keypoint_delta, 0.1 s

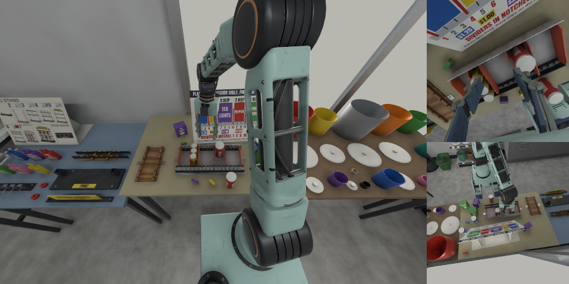R -31 522 467, -3 98 -19, 98 -1 -21, 64. Base. Camera 1477, 0 78 62, 100 0 0

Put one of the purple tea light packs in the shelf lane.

R448505523501502534487502496 B500500500
